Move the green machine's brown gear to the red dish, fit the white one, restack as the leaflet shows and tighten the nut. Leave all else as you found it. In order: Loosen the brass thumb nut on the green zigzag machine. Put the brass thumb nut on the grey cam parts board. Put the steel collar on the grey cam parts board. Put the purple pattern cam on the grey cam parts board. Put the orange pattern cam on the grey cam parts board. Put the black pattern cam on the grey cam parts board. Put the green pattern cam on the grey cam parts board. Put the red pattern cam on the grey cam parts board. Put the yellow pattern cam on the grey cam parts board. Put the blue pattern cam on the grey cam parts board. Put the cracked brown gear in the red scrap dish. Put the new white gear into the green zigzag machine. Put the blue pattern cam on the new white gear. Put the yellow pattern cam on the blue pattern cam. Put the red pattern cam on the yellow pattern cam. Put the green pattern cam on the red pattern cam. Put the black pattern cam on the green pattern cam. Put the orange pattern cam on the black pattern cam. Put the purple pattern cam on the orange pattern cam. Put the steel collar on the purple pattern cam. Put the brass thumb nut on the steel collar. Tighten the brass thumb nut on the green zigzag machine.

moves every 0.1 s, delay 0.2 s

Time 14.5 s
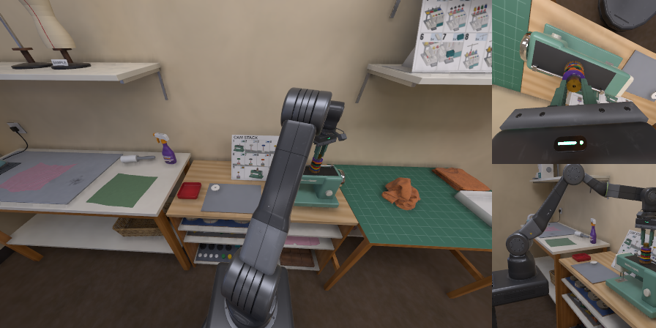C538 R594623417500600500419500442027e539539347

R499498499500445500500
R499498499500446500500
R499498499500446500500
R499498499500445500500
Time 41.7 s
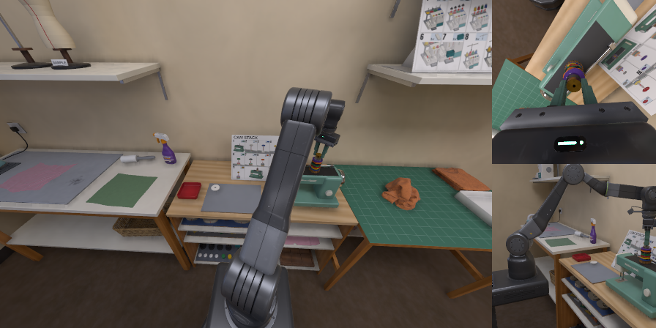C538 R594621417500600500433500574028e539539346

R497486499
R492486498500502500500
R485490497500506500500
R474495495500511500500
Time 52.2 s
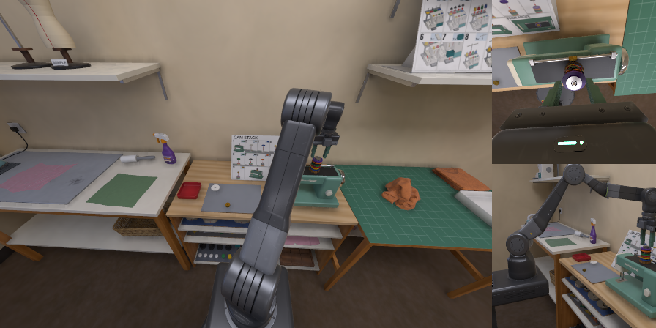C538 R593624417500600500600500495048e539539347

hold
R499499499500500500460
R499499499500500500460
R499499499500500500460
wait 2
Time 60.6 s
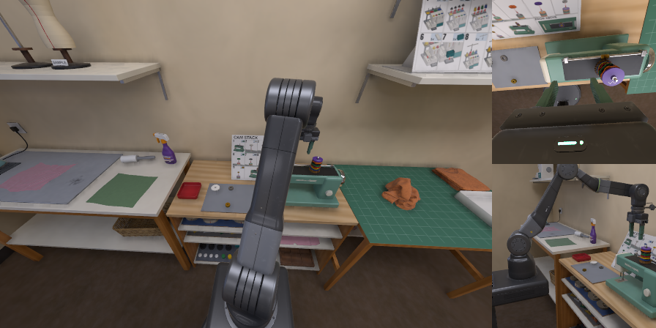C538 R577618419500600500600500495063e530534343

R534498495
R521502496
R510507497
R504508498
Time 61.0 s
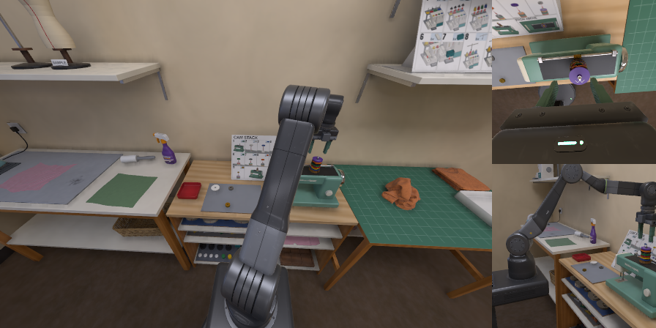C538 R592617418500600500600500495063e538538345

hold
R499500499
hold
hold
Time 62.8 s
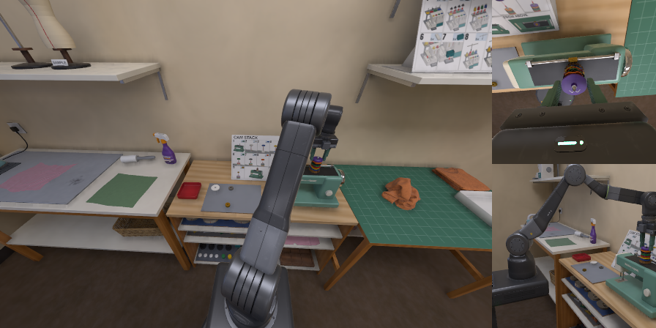C538 R593627418500600500600500495048e539540348

R499499499501500500490
hold
hold
hold
hold
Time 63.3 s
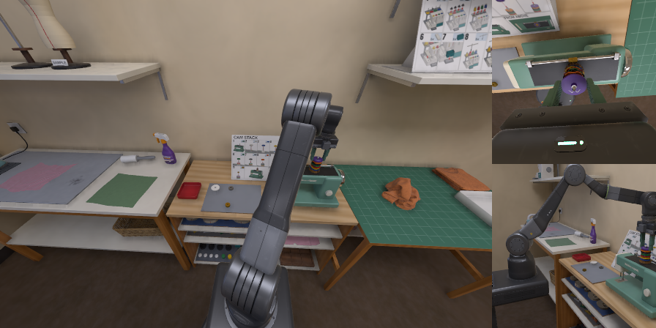C538 R594627418500600500600500495048e540540348

hold
R499490499
R499481499
R498476499
R496477499
R490483499
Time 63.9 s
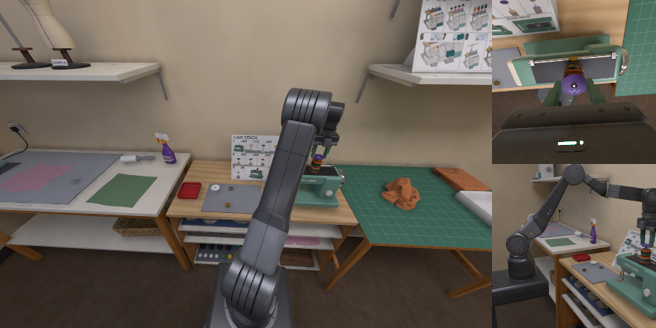C538 R594622418500600500600500495048e539539347

R483490499
R470497498
R460501498
R451505498
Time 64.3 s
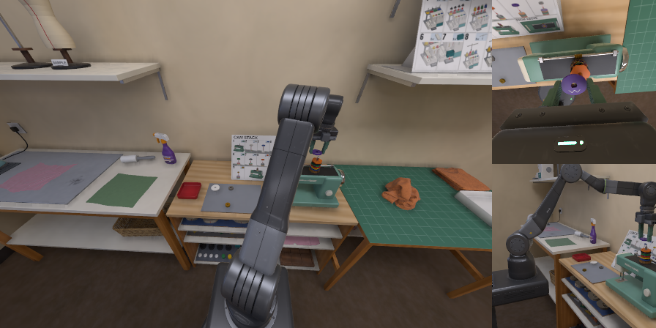C538 R586617417500600500600500495048e534535343

R447508498
R446510498
R447511497
R447512498
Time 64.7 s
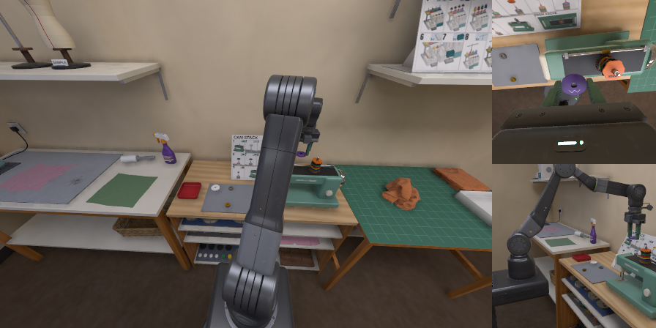C538 R568619417500600500600500495048e527531340

R447513498
R447513498
R447513498
R447513498
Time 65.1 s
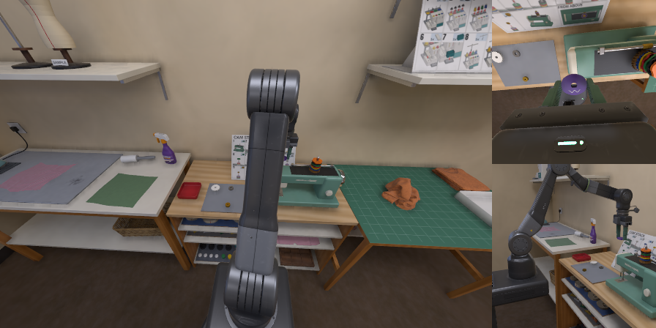C538 R545625416500600500600500495048e517528337

R447513498
R448513498
R448513497
R448513498
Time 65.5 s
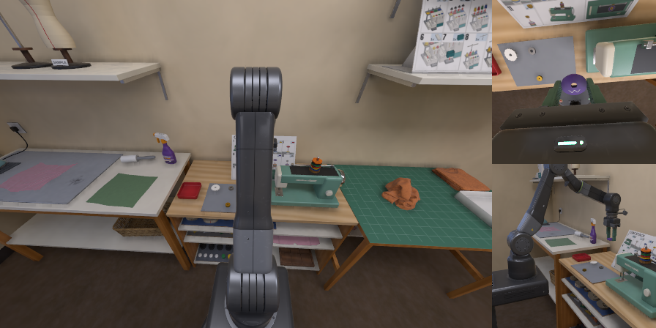C538 R519632416500600500600500495048e506527337

R448514498
R449517498
R451522497
R456529498
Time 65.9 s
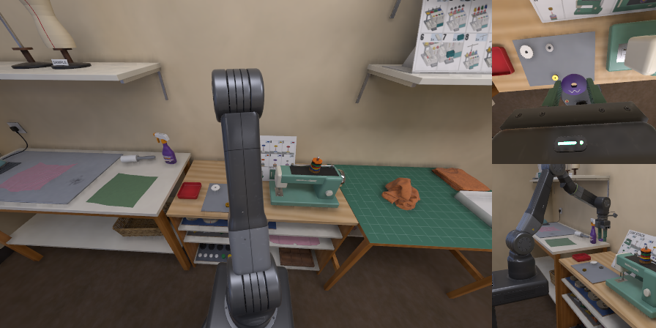C538 R497639415500600500600500495048e496528338

R462535499
R471542498
R479547498500500500506
R487550498
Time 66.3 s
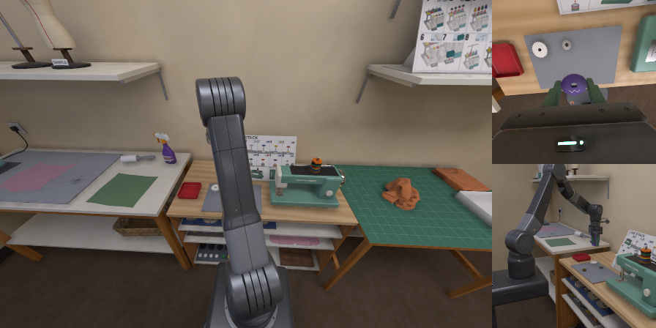C538 R482651415500600500600500495048e489532343

R494552499
R498552499
R500551499
R501544499
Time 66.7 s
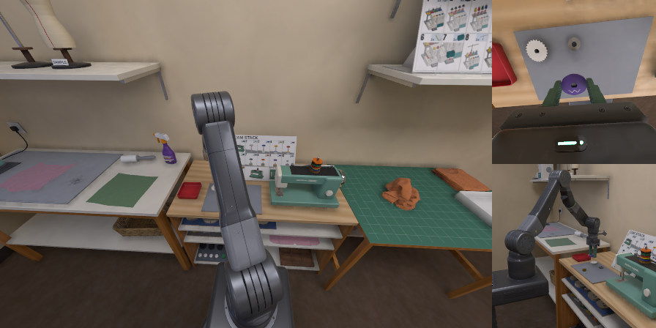C538 R477674414501600499600499495048e482543354

R501534499
R501522499
R501513499
R501506499
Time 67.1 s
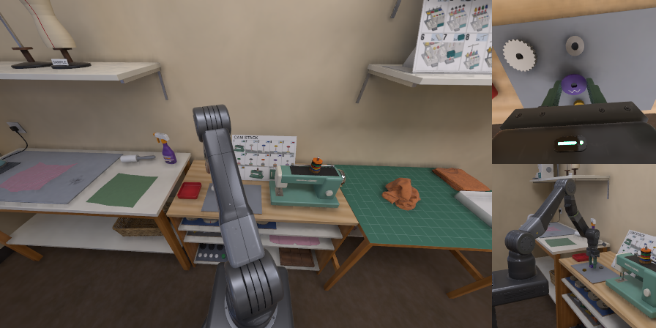C538 R476692414500600500600500495049e478554363

hold
hold
R500500499500500500514
hold
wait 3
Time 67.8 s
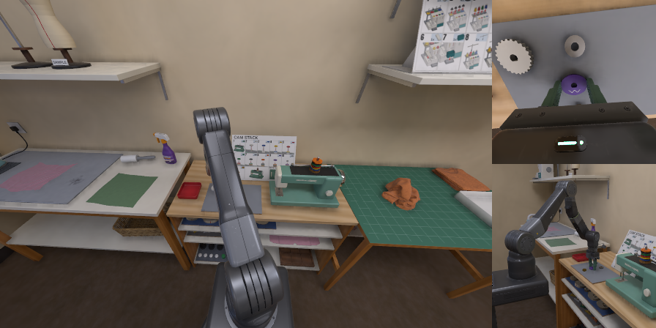C538 R476694414500600500600500495049e477557365

R501499500
R501494500
R501485499
R501472499
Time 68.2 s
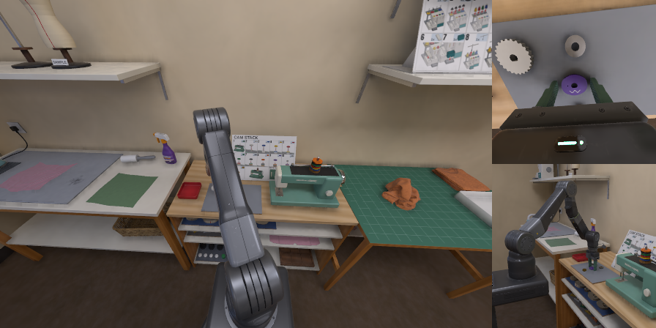C538 R477694414500600500600500495063e477556365

R500458499
R501450499
R501446499
R504445500
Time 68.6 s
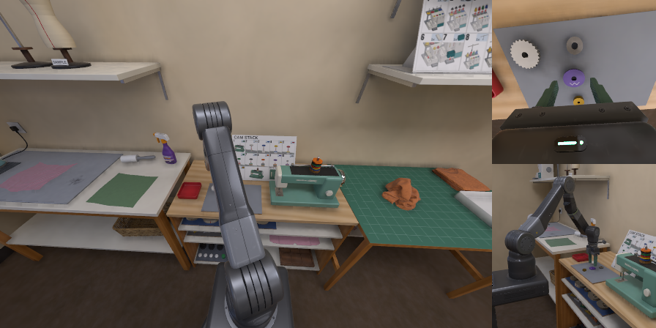C538 R476680414500600500600500495063e480546357

R508446500
R516448500
R525452499
R533458499
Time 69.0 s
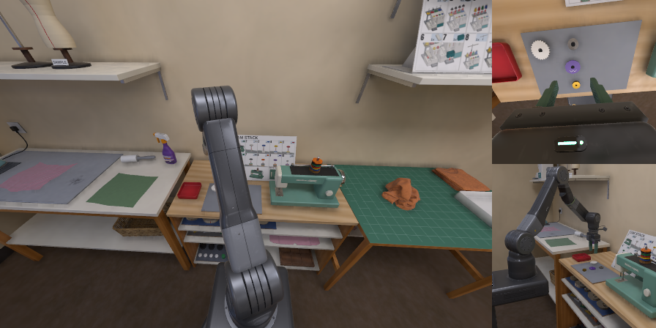C538 R478660414500600500600500495063e485537348

R540464500
R546471501
R551478500
R552483500
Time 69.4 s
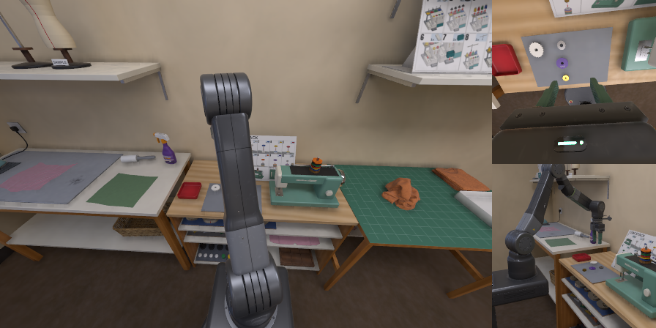C538 R494640415500600500600500495063e496528338

R553485500
R553485500
R553485500
R553486500
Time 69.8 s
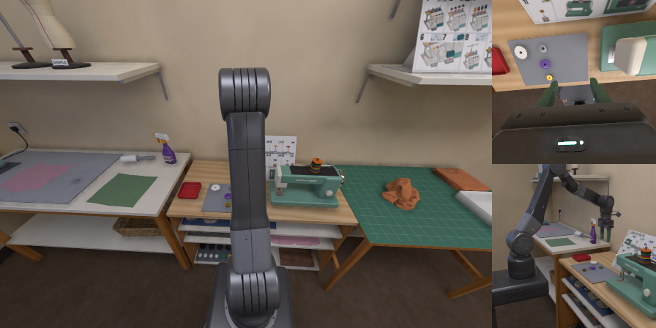C538 R513634415500600500600500495063e503527337

R553486500
R553486500
R552486500
R552485500
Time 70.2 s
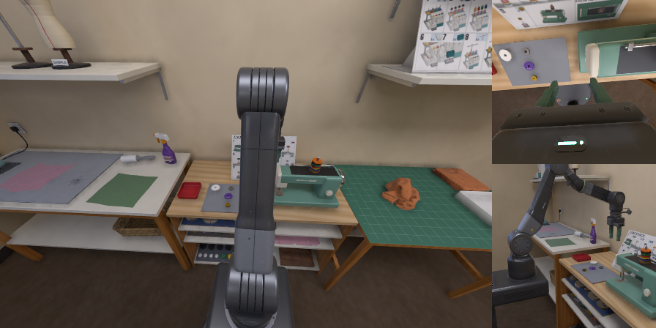C538 R536627416500600500600500495063e512527337

R553485500
R553486500
R553488501
R552490501
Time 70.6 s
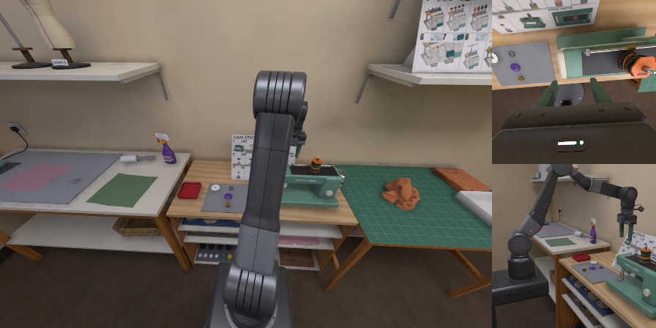C538 R562621417500600500600500495063e524530339

R551492500
R545494499
R535498499
R522502500
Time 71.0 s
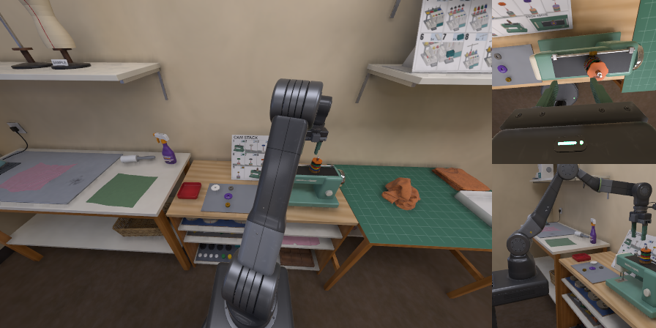C538 R585617417500600500600500495063e535535344

R511507500
R504508499
R500504499500500500500
hold
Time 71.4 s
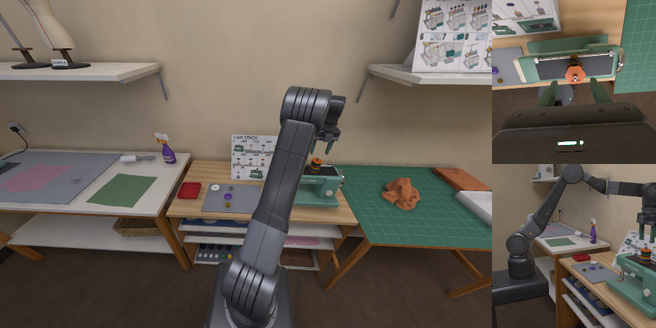C538 R593618418500600500600500495063e538538346

hold
hold
R499506499
R499514499
R499519499
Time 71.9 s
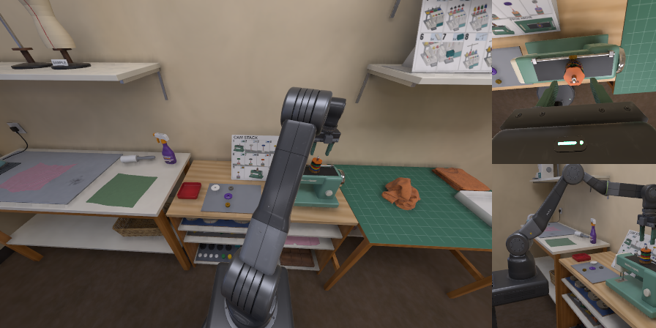C538 R594619418500600500600500495063e539539346

R499520498
R499516498
R499509499
hold
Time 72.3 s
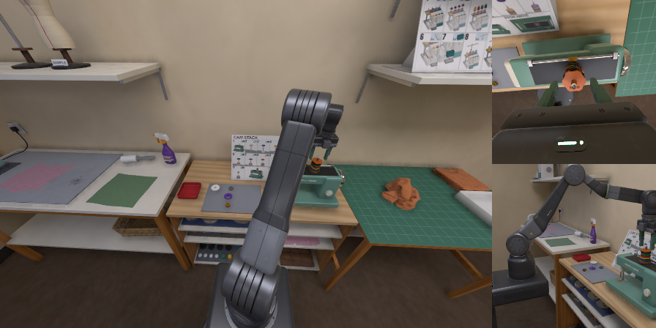C538 R594628417500600500600500495063e540540348

R498500499
R498499499500500500460
R499499499500500500460
R499499499500500500460
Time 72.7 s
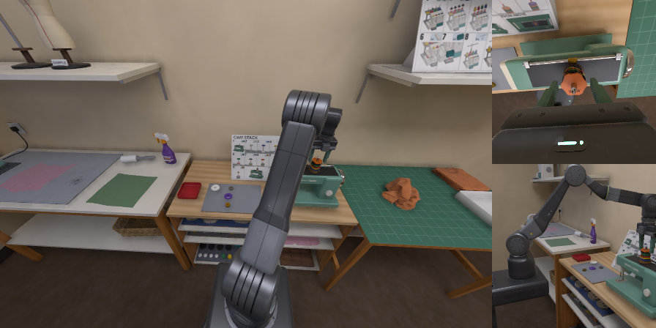C538 R593630417500600500600500495063e540540348

R499499499500500500460
R499499499500500499490
R499499499500500499490
R499499499501500500490
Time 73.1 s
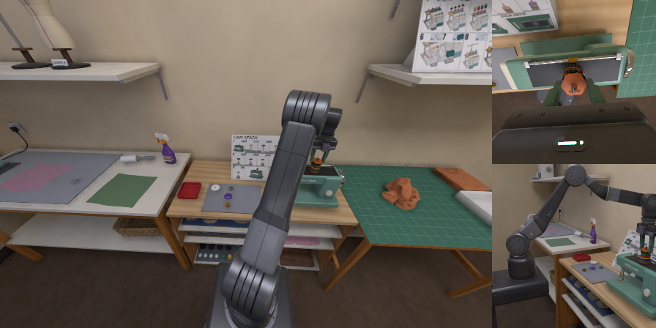C538 R593630417500600500600500495048e540541348

hold
R499499499500500500500
hold
hold
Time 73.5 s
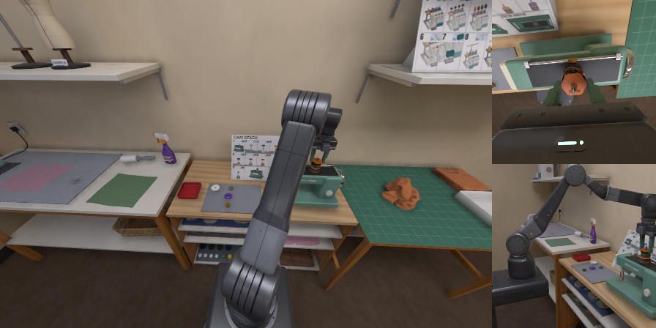C538 R594630417500600500600500495048e540540348

R499489499
R499480499
R498474498
R497474498
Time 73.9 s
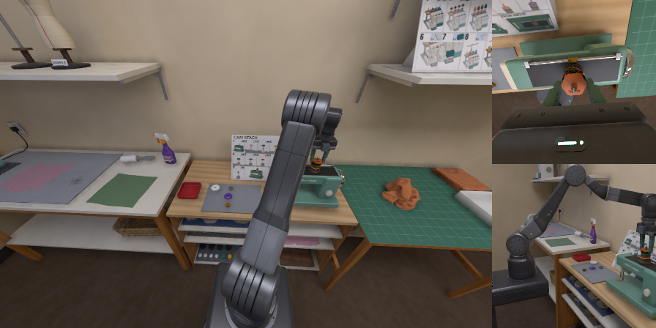C538 R593628417500600500600500495048e539540348

R493478498
R486487497
R475495495
R464499492
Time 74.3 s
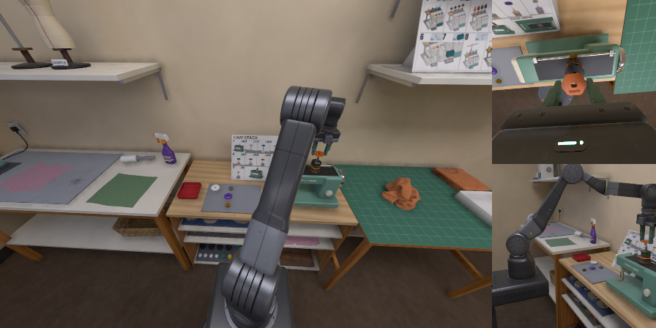C538 R592617417500600500600500495048e537536344

R454503489
R448506488
R446509488
R446511489
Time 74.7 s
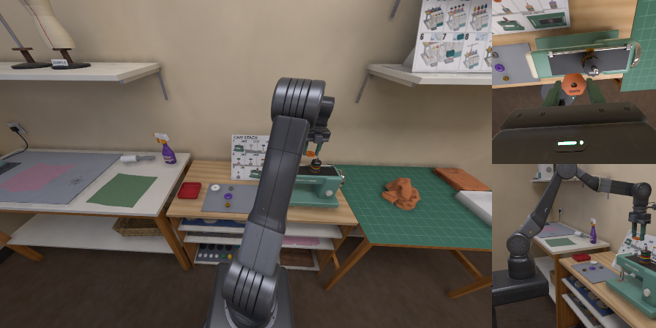C538 R576618413500600500600500495048e527530338

R447512488
R447512488
R447512488
R447513488
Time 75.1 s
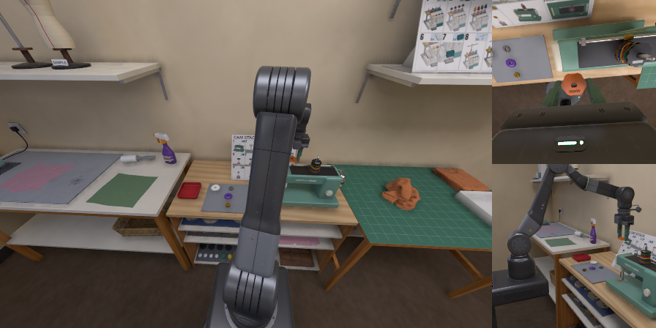C538 R553623409501600500600499495048e517525332

R447513488
R447513488
R447513489
R448514489
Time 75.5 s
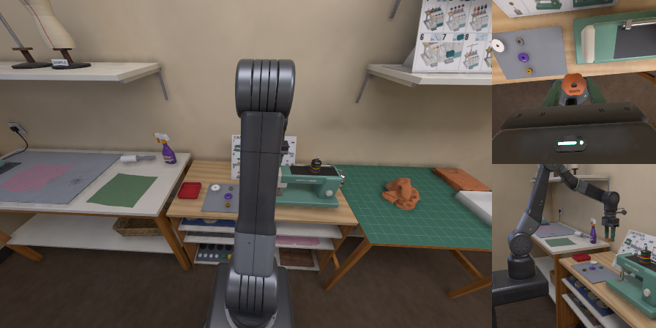C538 R530629404501600500600499495048e508522327

R450519489
R453525489
R459533491
R466540492
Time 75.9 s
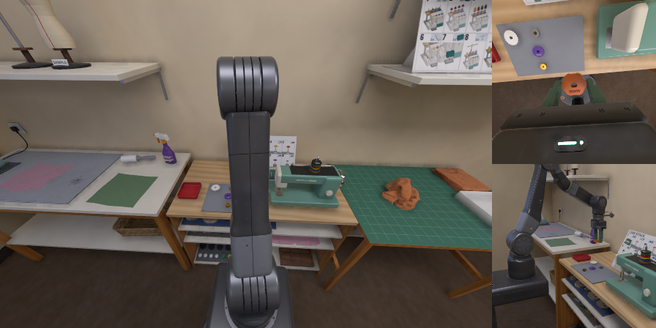C538 R510636400501600500600499495048e502522326

R476547494
R484551496500500501506
R492553498
R497554498
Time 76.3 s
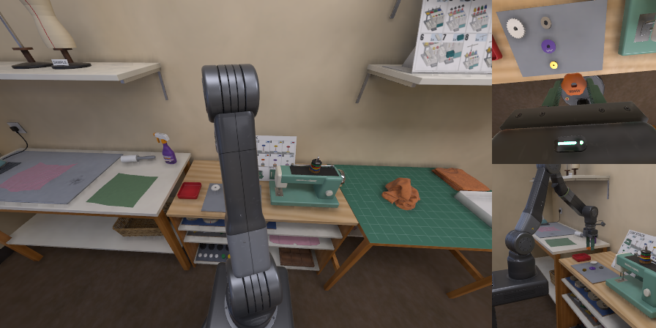C538 R495655397501600500600499495048e493528338

R500554499
R500553499
R501545499
R501536499
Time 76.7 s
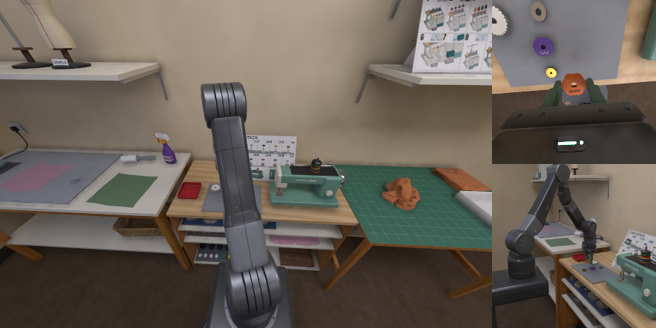C538 R493676396500600499600500495049e489538350

R501524498
R500514499
R500506499
hold
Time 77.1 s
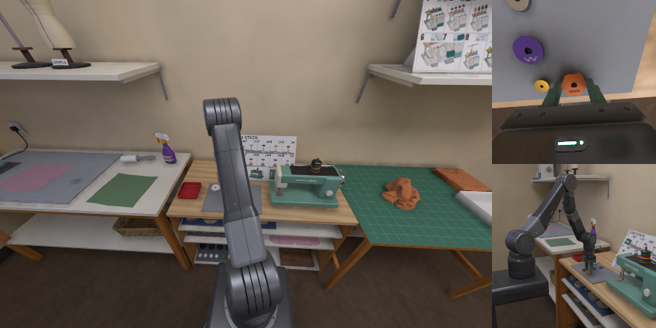C538 R493693396500600499600500495049e486549361

hold
R501500499500500500514
hold
hold
hold
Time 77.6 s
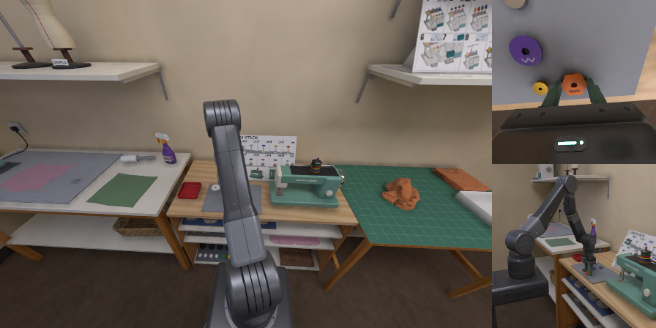C538 R493694396500600500600500495049e486550363

hold
hold
R500494499
R500485499
R500472499
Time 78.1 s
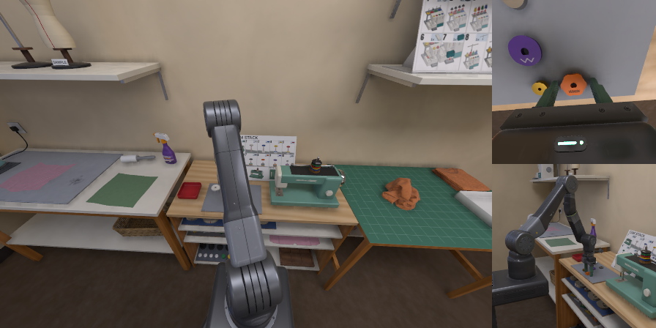C538 R493694396500600500600500495063e486549362

R500459499
R500449499
R500445500
R502445500
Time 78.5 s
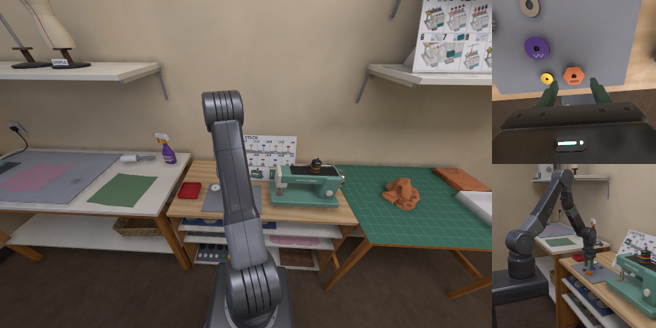C538 R493678396500600500600500495063e489538351

R505445500
R510446501
R517448503
R526453505
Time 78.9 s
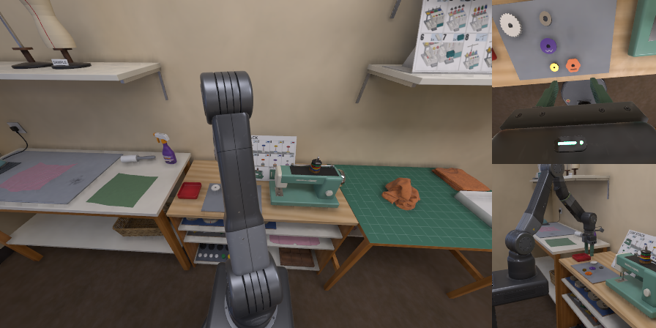C538 R495654397500600500600500495063e495527335

R534459506
R542467508
R547474509
R550481510
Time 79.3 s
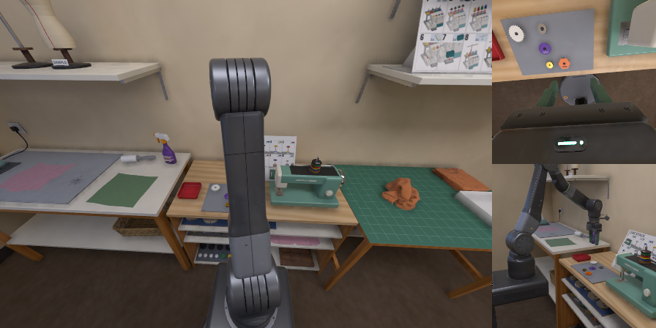C538 R509636400500600500600500495063e502522326

R552484510
R553486510
R553486509
R552486509
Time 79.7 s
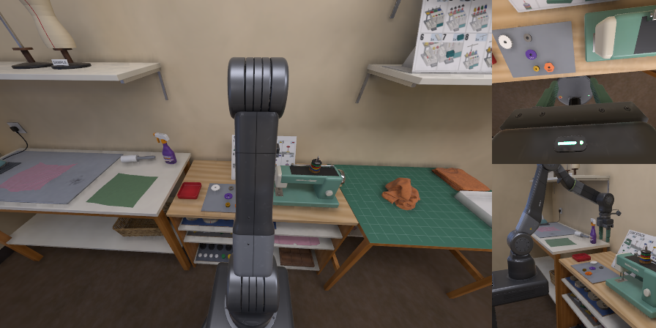C538 R531629404499600500600501495063e510522328

R552486510
R552487510
R552486510
R552487509
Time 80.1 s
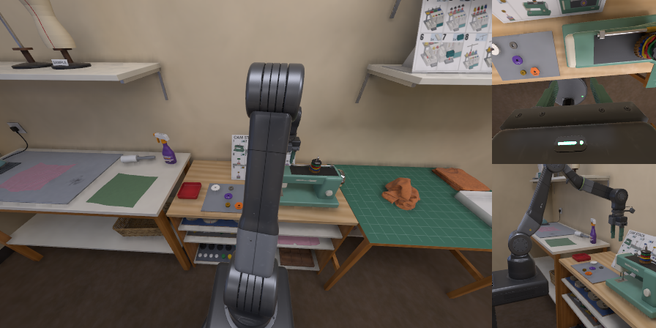C538 R551623409499600500600501495063e517524331

R552488509
R552489510
R551492510
R545495508
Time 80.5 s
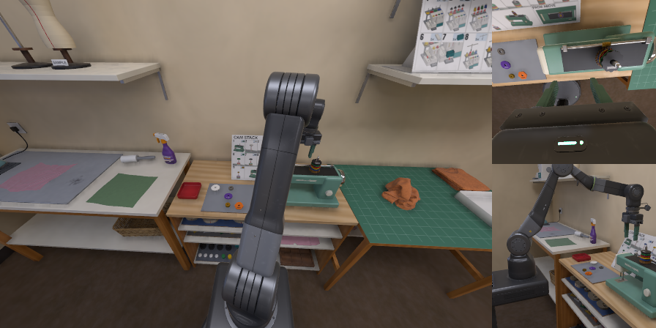C538 R576618414499600500600500495063e529531339

R535498506
R522502504
R511507502
R504507500
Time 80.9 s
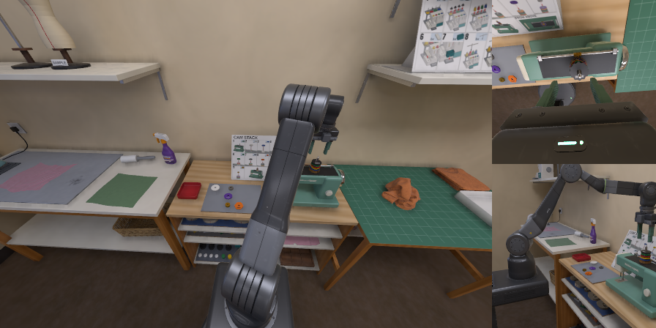C538 R591617417499600499600501495063e536536344

R500504499
hold
hold
hold
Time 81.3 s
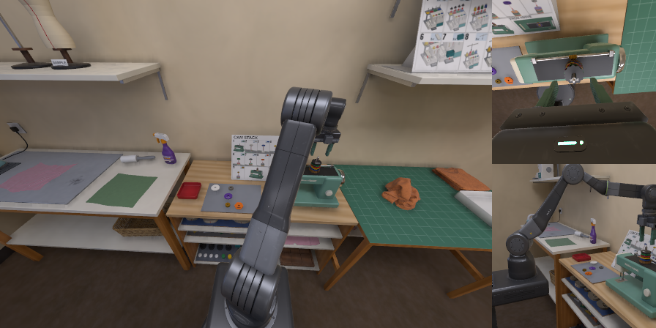C538 R594620417500600500600500495063e539538346

R499507500
R499516500
R499523499
R499524499
R499519499
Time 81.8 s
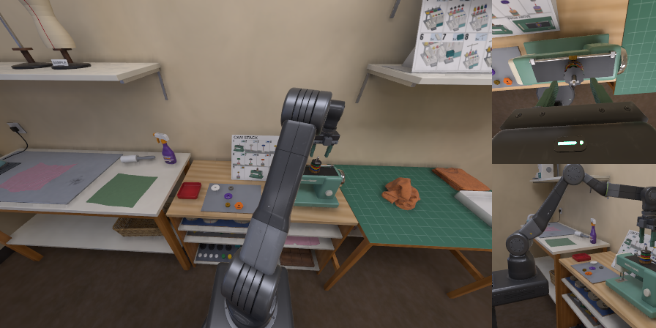C538 R594624417500600500600500495063e539540347

R499511499
R499503499
hold
R499499499501500500460
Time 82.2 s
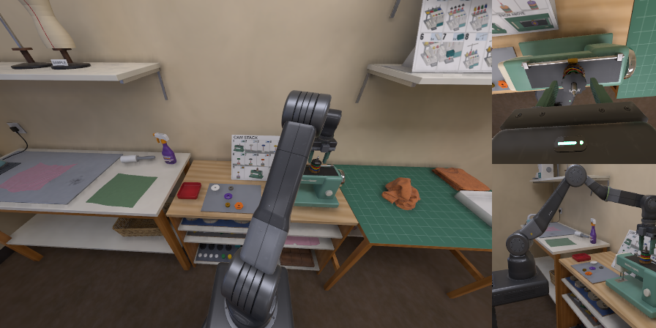C538 R594631417500600499600500495063e540541349

R499499499501500500460
R499499499500500500460
hold
R499499499500500500460
